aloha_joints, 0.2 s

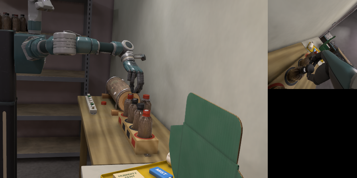R joints 113 64 -114 94 -126 100 -86, 542 -473 213, -7 -20 -98, 31 -94 17, 27, tips 15 25 124, 24 68 125, 6 66 125, -10 43 56, -22 42 51. Torso joints 733. Base. Camera 201 -1799 489, 24 95 -20, 97 -23 7
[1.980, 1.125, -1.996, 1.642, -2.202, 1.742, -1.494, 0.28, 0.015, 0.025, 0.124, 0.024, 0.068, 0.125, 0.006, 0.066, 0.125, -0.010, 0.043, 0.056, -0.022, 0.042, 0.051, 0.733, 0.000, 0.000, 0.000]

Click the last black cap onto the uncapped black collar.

[1.979, 1.122, -1.995, 1.638, -2.201, 1.741, -1.495, 0.13, 0.017, 0.041, 0.120, 0.023, 0.060, 0.124, 0.006, 0.059, 0.123, -0.010, 0.043, 0.056, -0.021, 0.041, 0.052, 0.733, 0.000, 0.000, 0.000]
